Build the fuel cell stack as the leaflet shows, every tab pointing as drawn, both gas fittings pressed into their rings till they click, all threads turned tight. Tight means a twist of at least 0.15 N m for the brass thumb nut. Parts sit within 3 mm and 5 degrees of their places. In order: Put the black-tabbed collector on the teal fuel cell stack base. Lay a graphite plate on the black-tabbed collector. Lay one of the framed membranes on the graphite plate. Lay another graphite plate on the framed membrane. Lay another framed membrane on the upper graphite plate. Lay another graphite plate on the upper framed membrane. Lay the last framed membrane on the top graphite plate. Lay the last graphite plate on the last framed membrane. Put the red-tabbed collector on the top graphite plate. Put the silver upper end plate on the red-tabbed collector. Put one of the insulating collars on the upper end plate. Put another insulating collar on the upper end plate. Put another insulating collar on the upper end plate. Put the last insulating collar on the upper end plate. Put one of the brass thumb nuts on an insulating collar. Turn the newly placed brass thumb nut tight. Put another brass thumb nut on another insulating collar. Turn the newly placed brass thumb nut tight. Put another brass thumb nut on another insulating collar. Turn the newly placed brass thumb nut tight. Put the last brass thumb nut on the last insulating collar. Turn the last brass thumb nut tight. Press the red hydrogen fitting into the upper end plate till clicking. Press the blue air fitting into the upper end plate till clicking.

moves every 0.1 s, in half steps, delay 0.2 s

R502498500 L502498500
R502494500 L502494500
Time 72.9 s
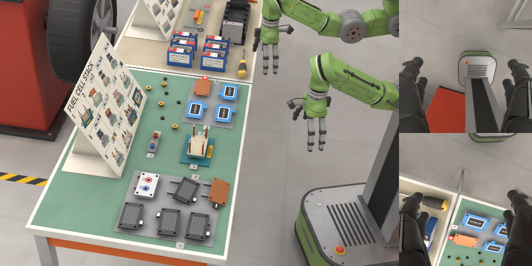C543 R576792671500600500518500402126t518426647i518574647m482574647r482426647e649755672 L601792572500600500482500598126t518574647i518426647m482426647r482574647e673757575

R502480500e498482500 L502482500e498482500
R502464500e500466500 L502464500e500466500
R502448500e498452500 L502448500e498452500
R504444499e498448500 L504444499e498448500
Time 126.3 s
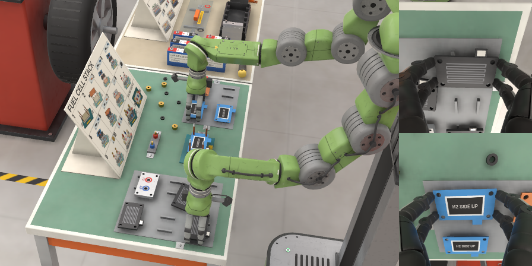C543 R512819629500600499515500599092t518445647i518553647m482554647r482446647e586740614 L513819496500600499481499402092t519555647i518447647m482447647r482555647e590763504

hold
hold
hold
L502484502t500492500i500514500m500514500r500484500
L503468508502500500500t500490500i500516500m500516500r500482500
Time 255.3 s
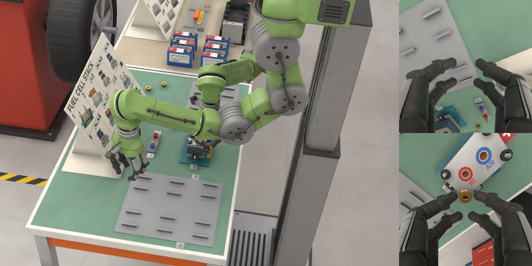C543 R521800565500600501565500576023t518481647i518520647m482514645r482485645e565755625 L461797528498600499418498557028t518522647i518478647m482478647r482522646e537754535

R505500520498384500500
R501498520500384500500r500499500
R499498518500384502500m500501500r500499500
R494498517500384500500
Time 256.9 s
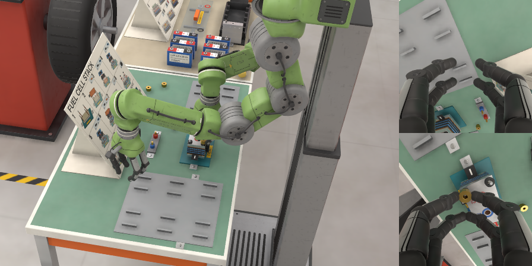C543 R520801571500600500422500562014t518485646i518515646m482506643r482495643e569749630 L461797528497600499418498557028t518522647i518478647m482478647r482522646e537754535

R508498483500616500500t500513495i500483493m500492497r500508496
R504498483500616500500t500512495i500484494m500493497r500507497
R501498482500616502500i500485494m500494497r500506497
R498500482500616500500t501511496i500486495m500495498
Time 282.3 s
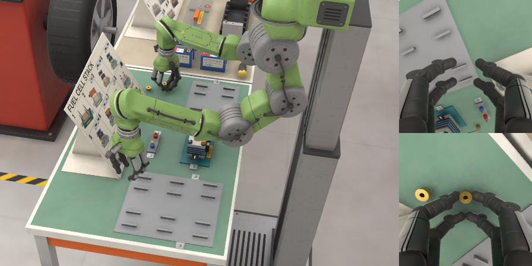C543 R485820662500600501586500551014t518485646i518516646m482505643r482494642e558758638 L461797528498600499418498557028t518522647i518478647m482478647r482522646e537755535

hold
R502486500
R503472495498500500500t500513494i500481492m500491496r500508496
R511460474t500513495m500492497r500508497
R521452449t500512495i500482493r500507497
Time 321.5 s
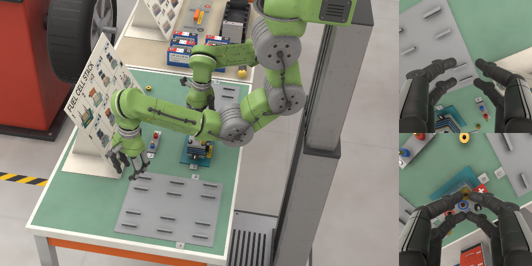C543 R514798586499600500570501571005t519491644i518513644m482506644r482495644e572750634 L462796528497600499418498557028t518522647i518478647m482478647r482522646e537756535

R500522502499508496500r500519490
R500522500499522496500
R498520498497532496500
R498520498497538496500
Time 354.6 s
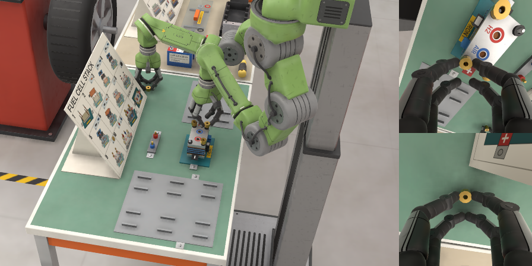C543 R467820663499600500400499490014t518485647i518516647m482505643r482493643e542762642 L519800591500600500407500464015t518516647i518484647m482492644r482508644e559760530

Lt500484494i500522490m500512495r500488495
Lt500484494i500523490m500512495r500488495
Li500524489m500513494
Li500523490m500512494
Rt500511496i500484494r500505498 Lt501486494i500521491m500510495r500490495
Lt501487494i500519492m500508496r500492496
Lt500488495i500518493m500507497r500493497
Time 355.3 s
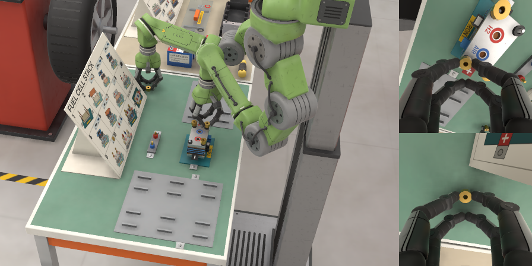C543 R467820663499600500400499490014t518485647i518516647m482505643r482493643e542762642 L519800591500600500406500465014t518515647i518485647m482494643r482506643e559760530

L502498500500504500500t500489496i500516494m500506498r500494498
L504498499500524500500r500495498
L508498501500548500500t500490496m500505498
L514498500500580500500t500491496i500515494m500504498r500496498
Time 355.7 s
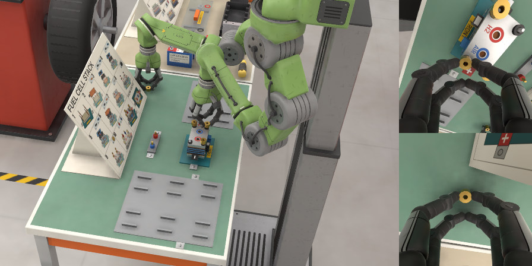C543 R467820663499600500400499490014t518485647i518516647m482505643r482493643e542762642 L519800592500600500404500471015t519515647i518484647m482494644r482506644e559760530

L518498498500604500500t500492497i500514495m500503499r500497499
L520498495502618500500i500513495m500502499r500498499
L519500491502620500500t500493497
L516498488500620500500m500502499r500498499
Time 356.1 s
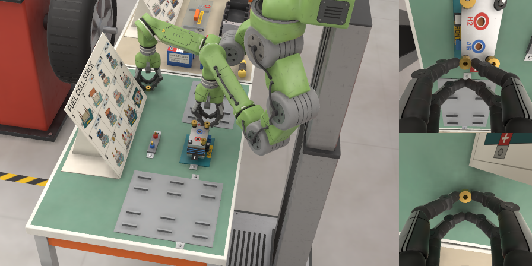C543 R467820663499600500400499490014t518485647i518516647m482505643r482493643e542762642 L522800592500600500407500536015t519515647i518484647m482494644r482506644e561757528

L514498484500620502500i500512495
L510500483500620500500
Rt500510496i500485494m500496499r500504499 L507498481500620500500t500491497i500513495m500503499r500497499
L501498480500620500500t500490496i500514494m500504498r500496498
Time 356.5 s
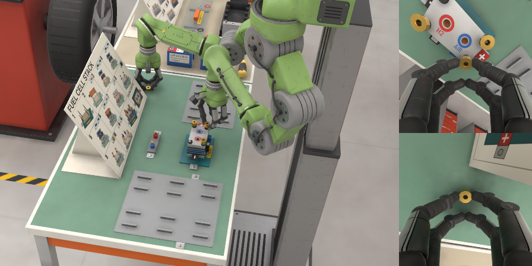C543 R467820663499600500400499490014t518485647i518516647m482505643r482493643e542762642 L525800589500600500466500594015t519515647i518484647m482493644r482507644e563753523

L499498480500620500500i500515494m500505498r500495498e512492488
L496498482500620500500i500514495m500504498r500496498e509502493
L492500483500616502500e509502495
Rt500509497i500486495m500497499r500503499 L490498487500598500500e508496497
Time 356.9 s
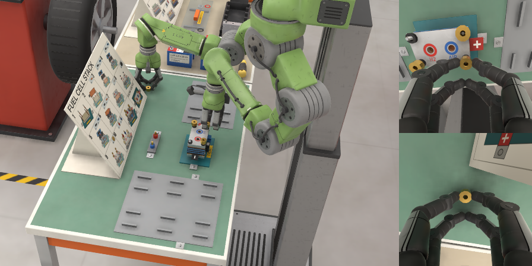C543 R467820663499600500400499490014t518485647i518516647m482505643r482493644e542763642 L525800585501600500547500588015t519516647i518485647m482494644r482506644e565751521

Rm500498499 L493498493500568500500t500492497i500510496m500503499r500497499e504494499
Ri500487495r500502499 L500498498500516500500t500497499i500503499m500501500r500499500e502498500
L506498503500466502500t500501500i500499500m500499500r500501500
Rt500508497i500488496m500499499r500501499 L509498509500420500500t500501500i500498500m500499500r500501500
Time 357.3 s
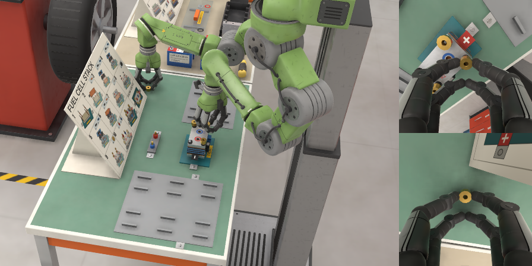C543 R467820663499600500400499490015t518485647i518516647m482506644r482492644e542762642 L524800583500600500580500560016t519516647i518484647m482493644r482507644e566750521

L512500512500394500500t500502500i500498500m500498500r500502500
L510500515500382500500t500502500i500498500m500497500r500503500
L508500517500380500500t500503500i500497500m500497500r500503500
Rt500509496i500487495m500497499r500503499 L502500518500378500500t500501500i500498500m500494501r500506501
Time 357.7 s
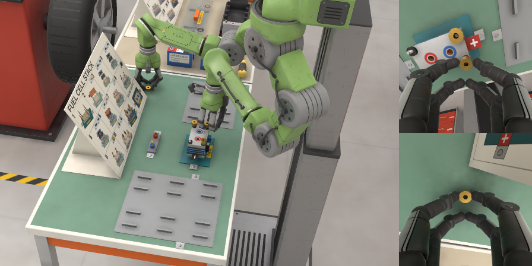C543 R467820663499600500400499490015t518485647i518516647m482506643r482492644e542762642 L525800586500600500530500595021t519519647i518482647m482491644r482509644e564754522

L499500518500380500500m500493502r500507502
Ri500486495 L494500517500380500500m500493502r500507502
Rt500510496i500485494m500496498r500504498 L492498515500380500500
Rt500511496i500484494m500495498r500505498 L489498512500380500500m500497501r500503501
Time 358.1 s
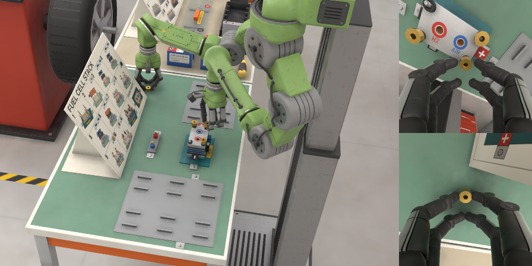C543 R467820663499600500400499490015t518485647i518516647m482506643r482492644e542762642 L524800590500600500439500579024t519520647i518480647m482483646r482517646e562758525

Ri500483493r500506498 L487500508500380500500m500498501e492508517
L485500506500380500500e494502513
L484500502500384500500t500496499i500504499m500502500r500498500e495498511
Ri500484494r500505498 L488498500500404500500t500494499i500506499m500505500r500495500e497500508
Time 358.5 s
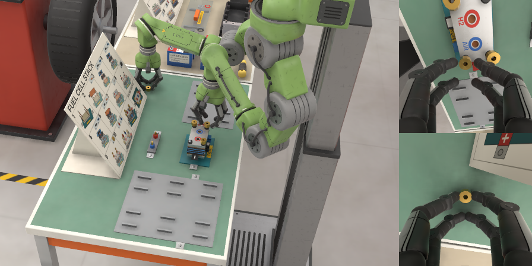C543 R467820663499600500400499490014t518485647i518516647m482505643r482493644e542762642 L522800592500600500401500517024t519520647i518480647m482481647r482518646e560760529

L492500497500430500500t500494500i500506500m500505500e499500504
Rt500510496i500485494m500496498r500503498 L495500497500462500500t500498499i500504499m500503499r500497499e500500502
Rm500497498 Lt500492496i500512495m500510495r500490495
Lt500487494i500520491m500517492r500483492
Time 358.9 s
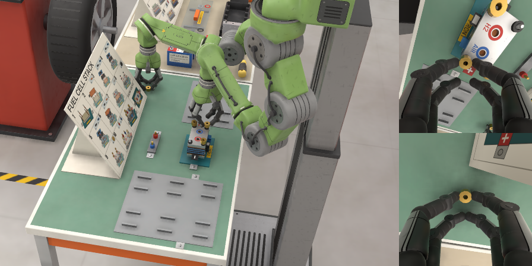C543 R467820663499600500400499490014t518485647i518516647m482505643r482493644e542762642 L519800592500600500406500466017t519516647i518483647m482486646r482514646e559760530

Rm500496498 Lt500486494i500521490m500517492r500484492
Rt500511496i500483493m500495498r500505498 L502498500500504500500t500486494i500522490
Rt500512496m500494498r500506498 L506498499500524500500t500484494i500523490m500512495r500488495
L510500501500548502500
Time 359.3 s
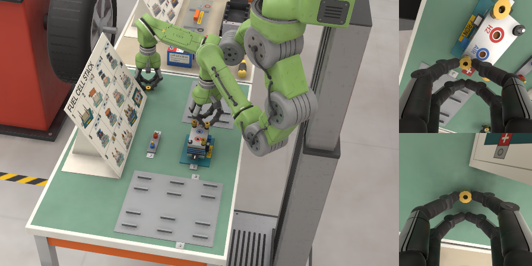C543 R467820663499600500400499490014t518485647i518516647m482505643r482493643e542762642 L519800592500600500406500466014t518515646i518484646m482494642r482506642e560760530

L516500500500580502500
Rt500511496i500484494m500496498r500504498 L520500497500606500500
Rt500509497i500486495m500497499r500503499 L519500493500618500500t500486494i500521491m500510495r500490495
Ri500487495m500499499r500501499 L519500491500618500500t500487494i500519492m500509496r500492496
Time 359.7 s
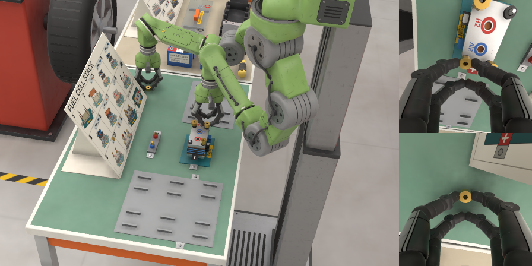C543 R467820663499600500400499490014t518485647i518516647m482505643r482493644e542762642 L522800592500600500404500527014t518515647i518485646m482494643r482506643e560758528

Rt500508497i500488496 L516500488500618500500t500488495i500518493m500507497r500493497
Ri500489496m500500499r500500499 L514500484500620500500i500517493
Rt500507497m500501500r500500501 L509500481500620500500t500489495r500494497
Rt500508497m500499500r500501500 L507500481500620500500i500516493m500506497
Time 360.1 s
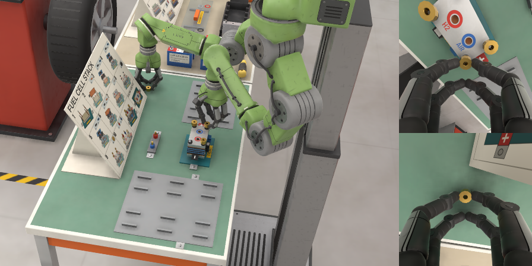C543 R467820663499600500400499490015t518485647i518516647m482506643r482492643e542762642 L525800590500600500446500584014t518515646i518484646m482494643r482506643e562754524

Rt500509496i500487495m500497499r500503499 L503500479500620500500
Rt500510496i500486495m500496499r500504498 L499500480500620500500e512492488
L495500480500620500500t500487495i500518492m500509496r500492496e509502495
L492500483500614500500t500486494i500519492m500510495r500490495e508502497
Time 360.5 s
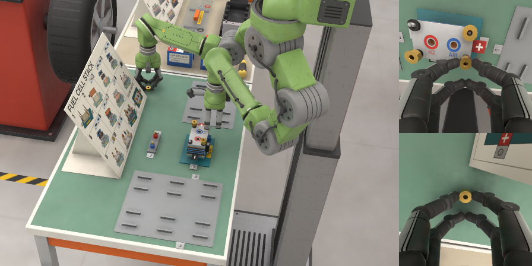C543 R467820663499600500400499490015t518485647i518516647m482506643r482492644e542762642 L525800586500600500528500596015t519515646i518485646m482494643r482506643e565751521

L492500487500596500500t500485494i500520492e506496499
L493500493500568500500t500489495i500515494m500508496r500492496e504494499
L500500498500516500500t500496499i500505498m500503499r500497499e500500500
L506498503500466500500t500501500i500499500m500499500r500501500
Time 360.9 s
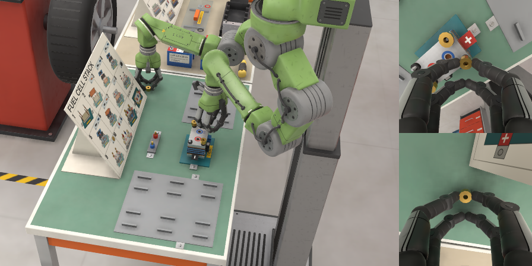C543 R467820663499600500400499490015t518485647i518516647m482505643r482492644e542762642 L524800583501600500581499558014t519515646i518485646m482494643r482506643e566751521

L509500509500422500500t500501500i500499500m500499500r500501500
L510500513500394500500t500502500i500499500m500498500r500502500
Rt500509497i500487495m500498499r500502499 L508500517500382500500t500502500i500498500m500498500r500502500
L508498517500380500500t500502500m500498500r500502500
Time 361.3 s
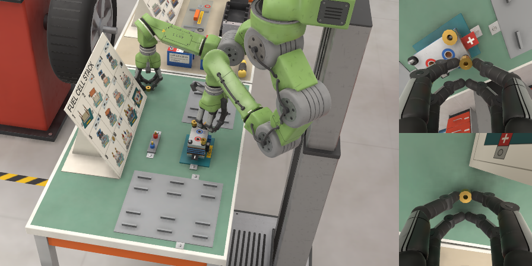C543 R467820663499600500400499490015t518485647i518516647m482505643r482492644e542762642 L525800585501600501539499592019t519518647i518483646m482492644r482508643e565753521

L504498518500380500500m500495501r500505501
L498500516500380500500m500492502r500507502
L494500517500380500500m500492502r500508502
L492500515500382500500m500494502r500506502
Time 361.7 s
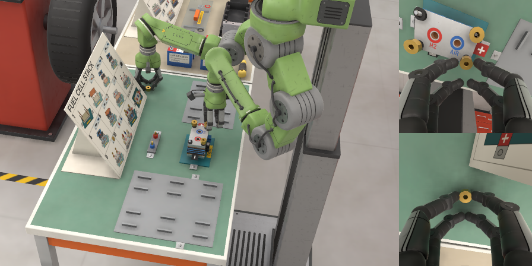C543 R467820663499600500400499490015t518485647i518516647m482505643r482492644e542762642 L525800589500600501457499590023t519520647i518481646m482486645r482514645e563758524

Rt500508497i500488496m500499500r500501500 L488498512500382500500m500496501
L485500508500380500500r500502501e491510519
L485500506500380500500e492502515
Rm500499499 L484500502500386500500t500497500i500502500m500502501r500499501e494500513
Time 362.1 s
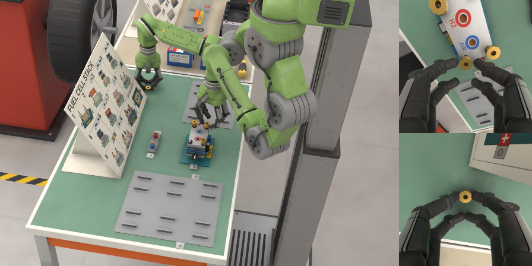C543 R467820663499600500400499490015t518485647i518516647m482506644r482492644e542762642 L522800591499600500404499527023t519520647i518481646m482481646r482518646e560761528

L488498498500404500500t500495500i500505500m500504500r500496500e497500508
L492498497500428500500t500495500m500504500r500495500e499496504
Re498506500 L496498499500462500500t500499500i500501500m500501500r500499500e500494502
L500500498500486500500t500493497i500509496m500508497r500492497
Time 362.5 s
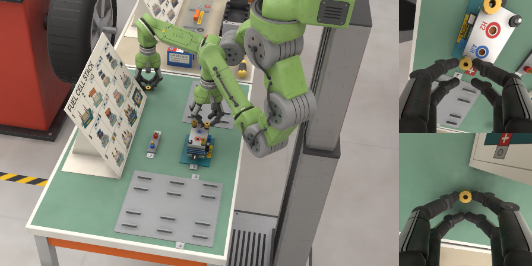C543 R467820663499600500400499490015t518485647i518516647m482506643r482492644e542762642 L519800592499600500406499467017t518517647i518483647m482484646r482515646e560761530

Lt500488494i500518492m500516493r500484493
Lt500484492i500522489m500521490r500480490
Lt500485493i500522490m500514493r500486493
L502498500t500484493i500523490m500513494r500488494
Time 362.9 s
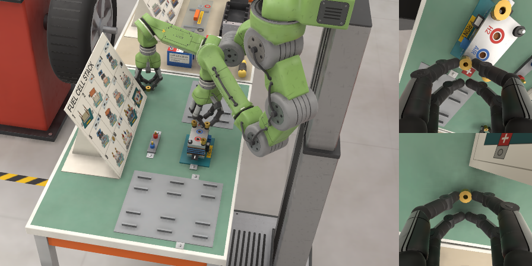C543 R467820663499600500400499490015t518485647i518516647m482506643r482492644e542763642 L519801591500600500407500464014t518515646i518484646m482494642r482506643e560761530

L504498501500514500500
L506498503500536500500
L512498502500566498500
L516498500500594500500t500486494i500520491m500510495r500490495
